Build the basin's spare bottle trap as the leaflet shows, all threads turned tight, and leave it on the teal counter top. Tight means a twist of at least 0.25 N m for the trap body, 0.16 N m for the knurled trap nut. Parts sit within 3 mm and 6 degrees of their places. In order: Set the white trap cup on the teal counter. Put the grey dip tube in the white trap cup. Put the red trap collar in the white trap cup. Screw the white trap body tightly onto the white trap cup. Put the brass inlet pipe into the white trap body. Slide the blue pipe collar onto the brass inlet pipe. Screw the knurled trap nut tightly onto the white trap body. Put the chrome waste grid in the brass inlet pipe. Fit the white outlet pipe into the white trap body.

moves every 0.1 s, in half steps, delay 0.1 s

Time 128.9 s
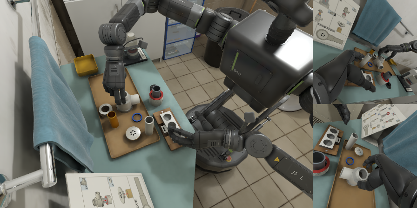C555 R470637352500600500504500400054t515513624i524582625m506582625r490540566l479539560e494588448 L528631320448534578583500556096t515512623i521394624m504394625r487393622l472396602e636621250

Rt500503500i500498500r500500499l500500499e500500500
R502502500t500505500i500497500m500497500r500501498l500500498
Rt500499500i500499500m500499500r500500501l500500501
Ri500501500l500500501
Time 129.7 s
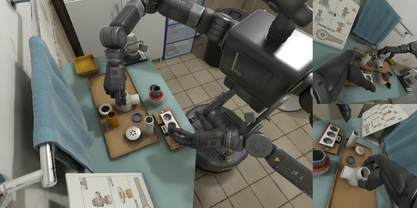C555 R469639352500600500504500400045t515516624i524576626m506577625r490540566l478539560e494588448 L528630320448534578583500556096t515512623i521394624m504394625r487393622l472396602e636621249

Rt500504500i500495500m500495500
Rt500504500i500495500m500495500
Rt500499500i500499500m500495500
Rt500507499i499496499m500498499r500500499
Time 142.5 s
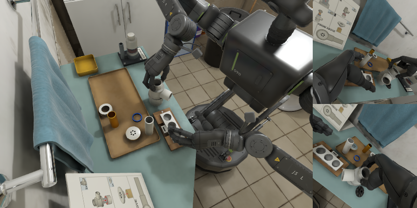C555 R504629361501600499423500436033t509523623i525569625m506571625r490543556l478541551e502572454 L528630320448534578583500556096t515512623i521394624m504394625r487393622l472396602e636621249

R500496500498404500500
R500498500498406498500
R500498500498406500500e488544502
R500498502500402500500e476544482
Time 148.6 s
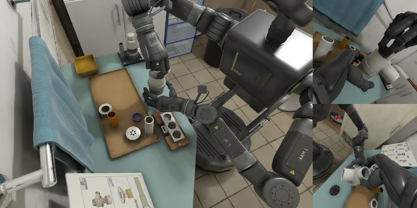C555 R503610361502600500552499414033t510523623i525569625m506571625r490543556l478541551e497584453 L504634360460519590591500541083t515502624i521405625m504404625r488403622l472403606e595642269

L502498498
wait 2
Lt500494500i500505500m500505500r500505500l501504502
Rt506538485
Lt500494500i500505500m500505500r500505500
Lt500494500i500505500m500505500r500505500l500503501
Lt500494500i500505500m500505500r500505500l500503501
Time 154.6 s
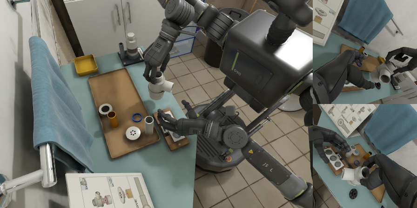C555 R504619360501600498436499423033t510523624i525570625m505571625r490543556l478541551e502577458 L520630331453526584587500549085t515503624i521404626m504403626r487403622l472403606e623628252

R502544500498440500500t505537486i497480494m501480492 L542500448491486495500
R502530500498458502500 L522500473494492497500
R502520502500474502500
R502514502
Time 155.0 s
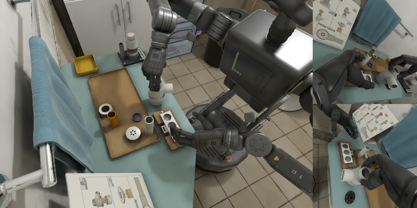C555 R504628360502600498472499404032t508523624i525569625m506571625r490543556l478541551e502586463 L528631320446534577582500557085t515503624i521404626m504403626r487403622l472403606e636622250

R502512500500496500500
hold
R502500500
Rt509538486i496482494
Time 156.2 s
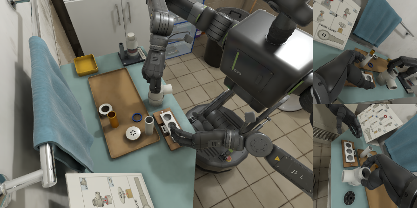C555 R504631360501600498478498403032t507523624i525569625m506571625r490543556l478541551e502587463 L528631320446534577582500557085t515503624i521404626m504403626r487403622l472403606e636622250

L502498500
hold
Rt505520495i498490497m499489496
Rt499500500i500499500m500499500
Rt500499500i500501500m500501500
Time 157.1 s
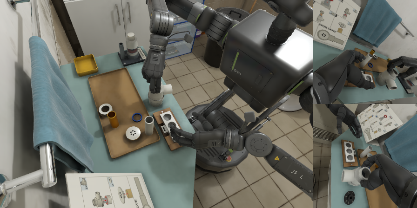C555 R504631361501600498478499403038t507520624i525572625m506574625r490543556l478541551e502587464 L528631320446534577582500557085t515503624i521404626m504403626r487403622l472403606e636622250

R502460500t505492500i499509500m500509500r500499504l501498505 L502498500
R491442491t505495500i499505500m500506500r500498507l500499504
R471438477t504499501m500501500
R440456455502500500500m500498500r500500503l500500502e481468451
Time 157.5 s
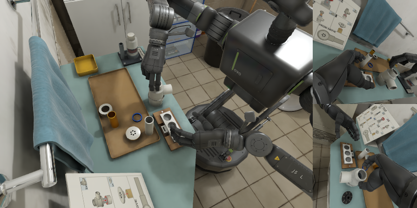C555 R503623360501600498477498403054t513512624i524580625m506582625r490541561l478540555e502585463 L528631320446534577582500557085t515503624i521404626m504403626r487403622l472403606e636622250

R409484432t502501500r500500502e470476429
R389510417502502502500t501501500m500498500r500500502l501500502e465486412
R382526412r500500502l501500502e464498404
R383530414r500500502e466504400
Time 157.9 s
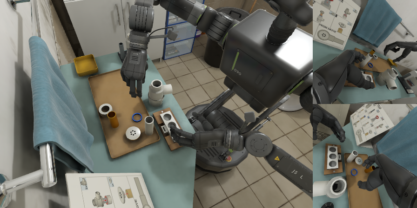C555 R485621347501600499477500403051t515514624i524580625m506580625r490541564l478540557e497581450 L528631320446534577582500557085t515503624i521404626m504403626r487403622l472403606e636622250

R389532419499502504500
R409536434l500499501
R438540454
R467532477500500502500
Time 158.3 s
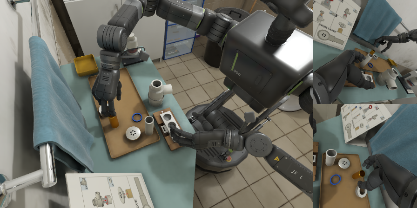C555 R465628332501600500476500403051t515514624i524580625m506580625r490541566l478539559e491583432 L528631320446534577582500557085t515503624i521404626m504403626r487403622l472403606e636622250

R487518492
R498502500
hold
hold
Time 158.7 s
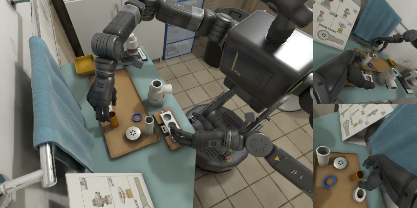C555 R462631330500600500477500403051t515514624i524580625m506580625r490541566l478539559e490585428 L528631320446534577582500557085t515503624i521404626m504403626r487403622l472403606e636622250

R500512500t500503500i499497500m500497500
R500528498t500505500i499495500m500495500
R500538498
R500538500t501505500l501500500e498510498
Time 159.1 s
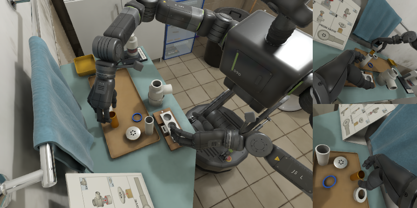C555 R462635329500600500476500403044t515517624i523576625m506576625r490541566l478539559e490586428 L528631320446534577582500557085t515503624i521404626m504403626r487403622l472403606e636622250

R502530502t501513498i500494499m500494499r500500498l501501498
R504524503t500501500i500498500m500499500r500499500l501500500
R502512500i500501500
Rr500500501
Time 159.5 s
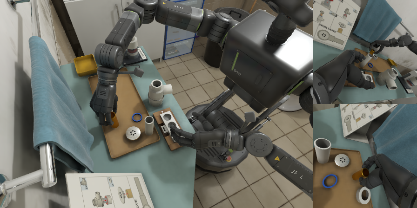C555 R462641329500600500476500403034t515524624i523572625m506572625r490540565l479539559e490588428 L528631320446534577582500557085t515503624i521404626m504403626r487403622l472403606e636622250

hold
R502498502m500501500
hold
R502498502t500506500i500495500m500495500
Rm500495500
Ri500495500m500495500
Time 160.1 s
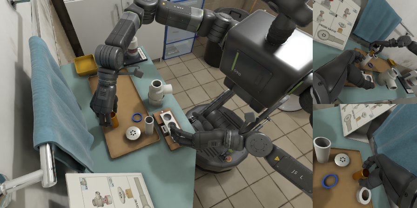C555 R462641329500600500476500403035t515522624i523572625m506572625r490540566l479539559e490589428 L528631320446534577582500557085t515503624i521404626m504403626r487403622l472403606e636622250

Rt500505500i500495500m500495500
Rt500504500i500495500m500495500
Rt500499500i500495500m500499500
Rt501505499i500499500m500498499
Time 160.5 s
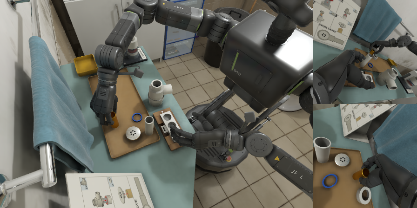C555 R462641329500600500476500403027t515525625i524567626m506567626r490540566l479539559e490589428 L528631320446534577582500557085t515503624i521404626m504403626r487403622l472403606e636622250

Rt501513497i500497499m500496498r500500498l500501498
Rt502516496i499497498m500495498r500500497
Rt501513496i499495498l501500497
R502488500t501513497i499493499m500493498r500500497l501500498
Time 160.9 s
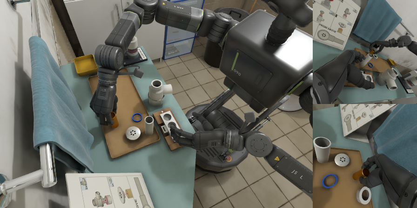C555 R462641329500600500476500403025t515527624i524568625m506568625r490540564l479540557e490589428 L528631320446534577582500557085t515503624i521404626m504403626r487403622l472403606e636622250

R502470500i499492499m500492498r500500497l501501498
R506446503l500500498
R511422508t501514497i499493498r500500497l500500498
R527406520l500500498
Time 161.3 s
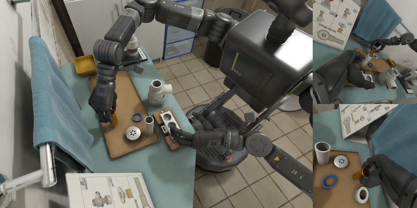C555 R462635330500600500476500403025t515527624i524567626m507567625r490540561l479540555e490587428 L528631320446534577582500557085t515503624i521404626m504403626r487403622l472403606e636622250

R551400538t501516496i499493498r500501497l500501498e516454541
R577408556t501518495i499492498m499491497r500501497l500501498e523456562
R595428571l500501498e525468575
R602444576r500501498e527482579
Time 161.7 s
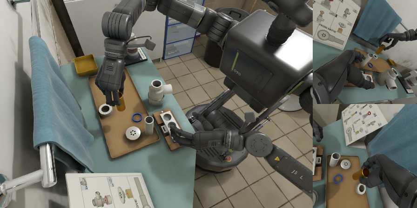C555 R473617337499600499476499403025t515527625i524567625m506567626r490541558l478541552e493579435 L528631320446534577582500557085t515503624i521404626m504403626r487403622l472403606e636622250

R606450578l500501499e530486581
R606454576e531490575
R602458574r499502499e531494565
R584474561
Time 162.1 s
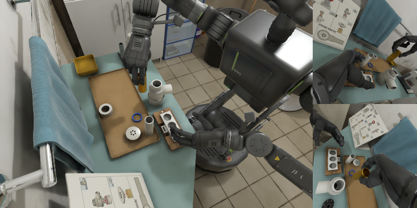C555 R492608352499600499476499403025t515527625i524567625m506567626r490542556l478542551e499576451 L528630320446534577582500557085t515503624i521404626m504403626r487403622l472403606e636621250

R562492544
R539508526
R518514513
R505512505
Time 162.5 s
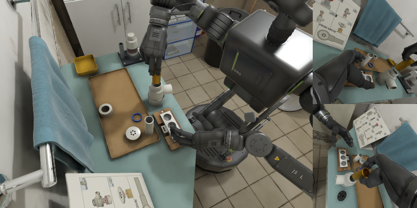C555 R503607360499600500476499403025t515527625i524567625m506567626r489543556l478542551e502577460 L528631320446534577582500557085t515503624i521404626m504403626r487403622l472403606e636622250

hold
hold
hold
R506500503498500502500
R505506505495500505500
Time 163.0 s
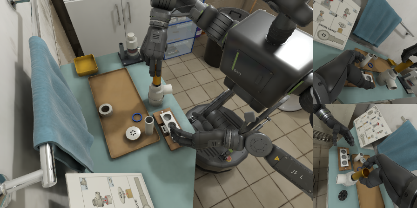C555 R503609360500600500476500403025t515527625i524567625m506567626r489543556l478542551e503578460 L528631320446534577582500557085t515503624i521404626m504403626r487403622l472403606e636622250

R505510505
R504512503
R502516502
R502518500
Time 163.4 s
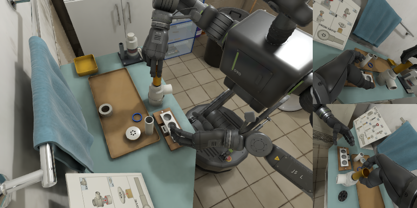C555 R504611361498600498476497403025t515527625i524567625m506567626r489543556l478542551e503580462 L528631320446534577582500557085t515503624i521404626m504403626r487403622l472403606e636622250

R502522500
R502524500
R502522502
R502516502
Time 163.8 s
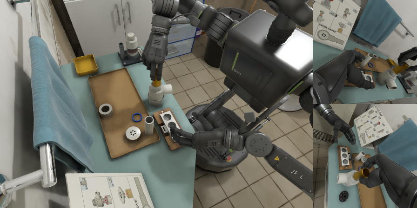C555 R504615361498600498476497403025t515527625i524567625m506567626r489543556l478542551e503582462 L528631320446534577582500557085t515503624i521404626m504403626r487403622l472403606e636622250

hold
hold
hold
Rt501513496i499494498m500493497
R502496500t500505499i500498499m500498499
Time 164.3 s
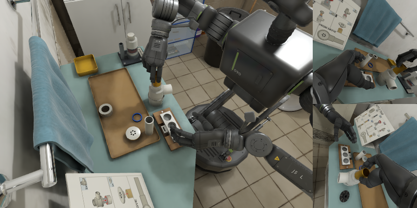C555 R504617361498600498476497403025t515527625i524567625m506567626r489543556l478542551e503583463 L528631320446534577582500557085t515503624i521404626m504403626r487403622l472403606e636622250

R502494500t500499500i500501500m500501500
R502490500t500499500
R502472500t500498500i500502500m500502500e503486496
R500452498500504500500t500498500i500503500m500502500e503474490
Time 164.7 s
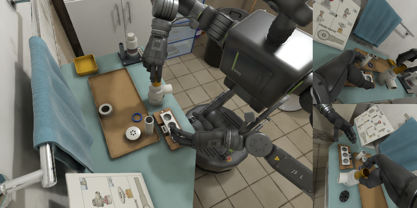C555 R504616361498600498476497403028t515525625i524568625m506568626r489543556l478542551e503582463 L528631320446534577582500557085t515503624i521404626m504403626r487403622l472403606e636622250

R495440493500520500500t500495500i500506500m500505500r500499501l500499501e503462480
R489444482502540500500t500490500i500510500m500510500r500499502e499452467
R469464461502566500500r500498506l501498505e493440440
R450486440502584498500r500499504l501499503e489430411
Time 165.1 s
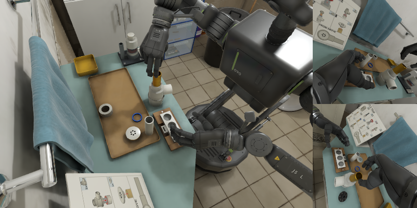C555 R502606359498600499460498408043t515518625i524576625m506576626r490542557l478541552e503576460 L528631320446534577582500557085t515503624i521404626m504403626r487403622l472403606e636622250

R438508428500594498500r500499507l501499506e488432389
R436526426500596500500e491440373
R443546433500598500500m501500500r500499504l501499504e492456365
R452568442500596500500l500500502e492476363
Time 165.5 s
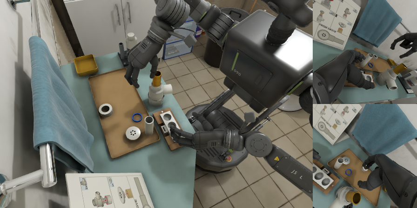C555 R490609345499600501415499448050t515514625i524579625m506579626r490541565l479540558e501563440 L528631320446534577582500557085t515503624i521404626m504403626r487403622l472403606e636622250

R467602463500588500500l500500501e490500375
R481630479500578502500r500500501
R493640493500570502500
R498634500498562500500
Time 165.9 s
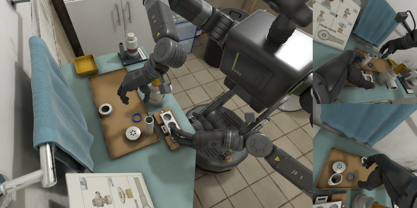C555 R484629338500600501400500502050t515514625i524579625m507579626r490540566l478539559e499562417 L528631320446534577582500557085t515503624i521404626m504403626r487403622l472403606e636622250

R502604502498548500500e487548439
R501574504498534500500e495532455
R502536502e497518477
R502514502500506500500e498512490
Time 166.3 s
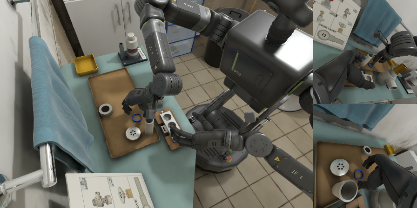C555 R484648338500600500405500531050t515514625i524579625m507579626r490540566l478539560e497571404 L528631320446534577582500557085t515503624i521404626m504403626r487403622l472403606e636622250

Re499506496
hold
hold
hold
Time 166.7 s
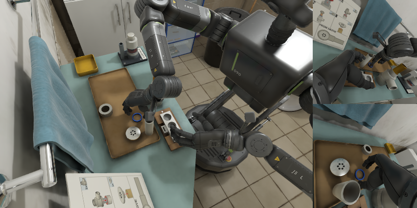C555 R484649338500600501405500532050t515514625i524579625m507579626r490540566l478539560e497572402 L528631320446534577582500557085t515503624i521404626m504403626r487403622l472403606e636622250

R500512502
R498526502
R498530502
R500522502
R502510502
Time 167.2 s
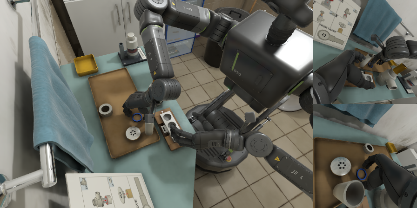C555 R484653338500600501405500532050t515514625i524579625m507579626r490540566l478539560e496575402 L528631320446534577582500557085t515503624i521404626m504403626r487403622l472403606e636622250

hold
hold
hold
Rt500505500i500495500m500495500
hold
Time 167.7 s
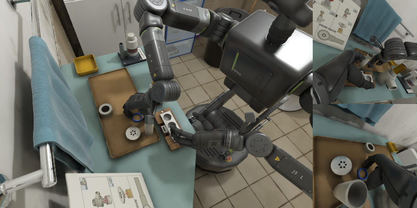C555 R484654338500600501405500532050t515514625i524579625m507579625r490540566l478539560e496575401 L528631320446534577582500557085t515503624i521404626m504403626r487403622l472403606e636622250

Ri500495500m500495500
R500502502t500505500i500495500m500495500
Rt500505500i500495500m500495500
Ri500495500m500495500
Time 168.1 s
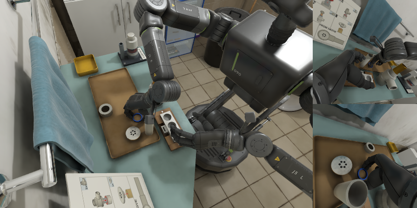C555 R484654338500600500405500532040t515517625i524572625m507573625r490540566l478539560e496575401 L528631320446534577582500557085t515503624i521404626m504403626r487403622l472403606e636622250

Rt501506500i500495500m500495500
Rt501501500i500495500m499500500
Rt501504499i500499499m500499499
Rt501508498i499498499m500497499r500500498l501500499
R502496502r500500497l501500497
R500486502t501509499
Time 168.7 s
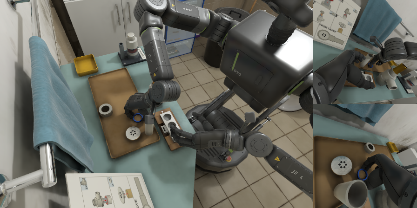C555 R484655338500600500405500532036t515518625i524568625m507570625r490540566l479539559e496575401 L528631320446534577582500557085t515503624i521404626m504403626r487403622l472403606e636622250

R500472502r500500497
R500456502r500500497l500500498
R502430502500496500500i500496500l500500498e512464514
R502400502500494500500e517450525
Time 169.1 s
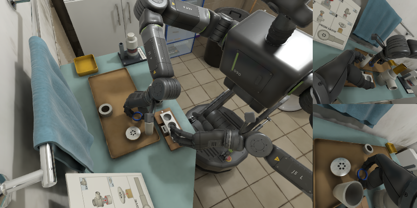C555 R484650338500600501405500532035t515519624i524569625m507570626r490540562l479539556e496574402 L528631320446534577582500557085t515503624i521404626m504403626r487403622l472403606e636622250

R502370502500492500500t500507499r500501498l500501498e524438532
R503354505500492500500e527438534
R515356518500488500500e528440545
R538364544500486500500e527444565
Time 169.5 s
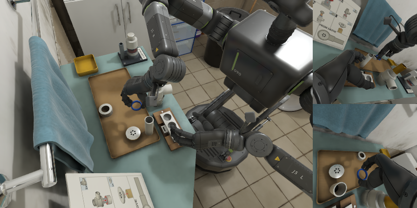C555 R484628338500600501404500528035t515519624i524569626m507570626r490541560l478540554e500563408 L528631320446534577582500557085t515503624i521404626m504403626r487403622l472403606e636622250

R562390572500484500500e526452585
R581426593500484500500e522468596
R579462591500484500500e517484589
R565490576500486500500
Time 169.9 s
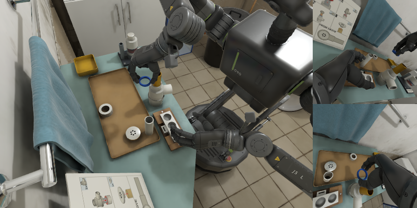C555 R494607349500600500402500518035t515519624i524569626m507570626r490541559l478540554e505553423 L528631320446534577582500557085t515503624i521404626m504403626r487403622l472403606e636622250

R541510549502490498500
R521518523502494498500
R507514507
hold
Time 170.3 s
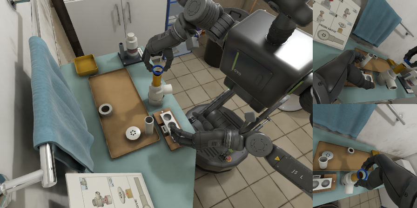C555 R503607360500600500401500510035t515519624i524569626m507570626r490541559l478540554e506553433 L528631320446534577582500557085t515503624i521404626m504403626r487403622l472403606e636622250

hold
R502500502
hold
hold
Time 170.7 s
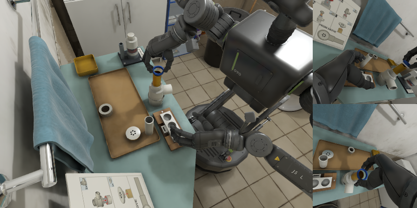C555 R503608360500600501401500510035t515519624i524569626m507570626r490541559l478540554e506554433 L528631320446534577582500557085t515503624i521404626m504403626r487403622l472403606e636622250

hold
R500504502495500503500
R497510504495500505500
R497514506495500503500
R499514504
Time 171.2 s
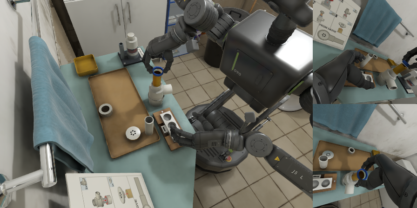C555 R503609360498600499401498510035t515519624i524569626m507570626r490541559l478540554e506554434 L528631320446534577582500557085t515503624i521404626m504403626r487403622l472403606e636622250

R502518502
R502522500
R502526500
R502528502
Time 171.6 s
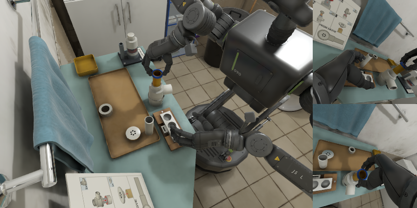C555 R503613361498600498401498510035t515519624i524569626m507570626r490541559l478540554e504556433 L528631320446534577582500557085t515503624i521404626m504403626r487403622l472403606e636622250

R502530502
R502532502t500506499m499496498r500501499e495506493
R502530500
R502530500
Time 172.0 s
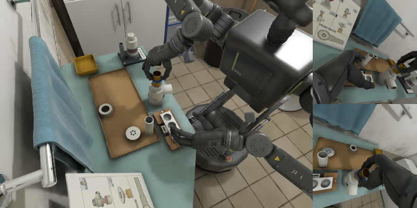C555 R503619361498600498401498510035t515519624i524569626m506570625r490541559l478540554e503558432 L528631320446534577582500557085t515503624i521404626m504403626r487403622l472403606e636622250

R502524502
R502518502
R502508502
hold
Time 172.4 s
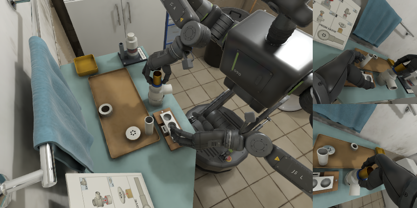C555 R503624361498600498401498510035t515519624i524568626m506570625r490542559l478540553e502559431 L528631320446534577582500557085t515503624i521404626m504403626r487403622l472403606e636622250

hold
Rt500505500i499498499m500498500
Rt500502500i500499500m500499500
R500496500t500499500i500501500m500501500
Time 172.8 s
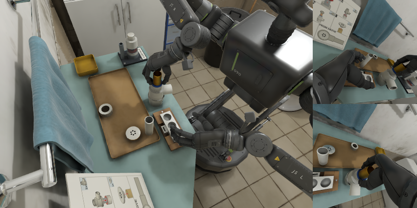C555 R503624361498600498401498510035t514519624i524568626m506570625r490542559l478540553e502559431 L528631320446534577582500557085t515503624i521404626m504403626r487403622l472403606e636622250

R500490500t500499500i500501500
R502472502t500498500i500502500m500502500
R502452502t500498500i500503500m500503500
R502434502t500495500i500507500m500506500r500500501l500500501
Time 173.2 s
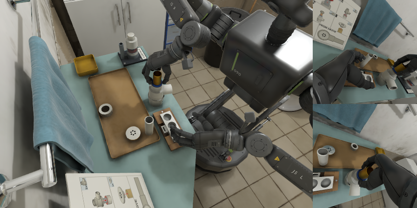C555 R503623360498600498401498510039t514517625i524570626m506571625r490542559l478540553e502559431 L528631320446534577582500557085t515503624i521404626m504403626r487403622l472403606e636622250

R500426500500498500500t501490500i500514500m500511500r500500503l500500502
R492420499500484500500i500513500m500512500r500500504e518482529
R481424495500464500500t501495499l500500502
R459450490500438500500r500500502
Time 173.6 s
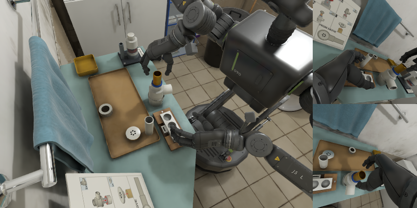C555 R502610360498600498400498507059t515508625i524583626m506582625r490541561l478540555e505555435 L528631320446534577582500557085t515503624i521404626m504403626r487403622l472403606e636622250

R440488485500420500500r500500502l500500502
R418526478500408500500r500500502e470586566
R405548474500404500500l500500502e474586555
R401558473500406502500r500499501
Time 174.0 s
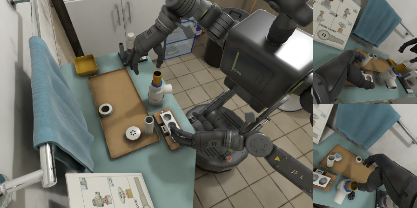C555 R492605357500600498408499460063t515507624i524586626m506586625r490541564l478540557e502565446 L528631320446534577582500557085t515503624i521404626m504403626r487403622l472403606e636622250

R403560473500408502500r500499501
R407560472500410502500r500499501l501499501
R411558473500414502500
R415560473500414502500r500500501e463572448
